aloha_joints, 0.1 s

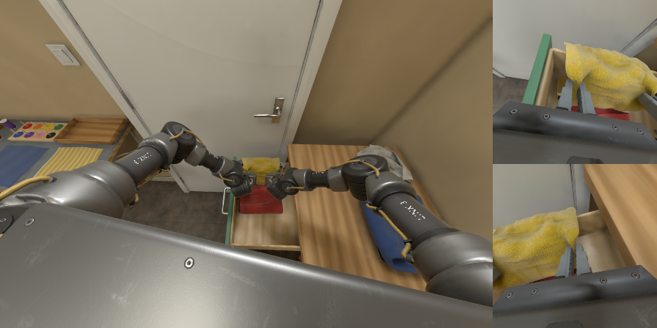R joints 63 4 -125 73 -21 -60 138, 584 -51 780, 74 0 -68, 8 -99 8, 7. L joints 64 10 -127 83 -25 -65 -25, 557 106 781, 73 5 -68, 12 -99 5, 11. Torso joints 849. Base. Head 12 56. Camera 120 15 1533, 55 12 -83, 21 -98 0
[1.115, 0.167, -2.211, 1.444, -0.428, -1.141, -0.433, 0.10, 1.095, 0.064, -2.179, 1.279, -0.371, -1.043, 2.401, 0.07, 0.849, 0.000, 0.000, 0.000, 0.209, 0.979]

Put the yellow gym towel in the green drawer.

[1.115, 0.168, -2.209, 1.444, -0.429, -1.142, -0.433, 0.06, 1.093, 0.063, -2.176, 1.278, -0.373, -1.046, 2.403, 0.04, 0.849, 0.000, 0.000, 0.000, 0.211, 0.976]
